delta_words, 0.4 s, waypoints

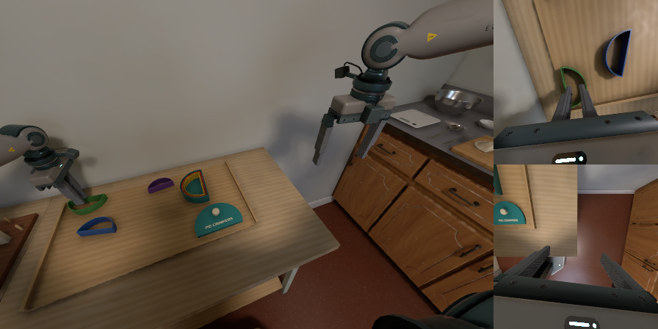R 258 317 398, 0 100 0, 97 0 23, 128. L -605 535 423, 0 100 0, 31 0 -95, 19. Base. Camera 600, 0 66 75, 100 0 0

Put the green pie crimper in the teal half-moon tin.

R right 0 L down 36 ccw 1 B500500500
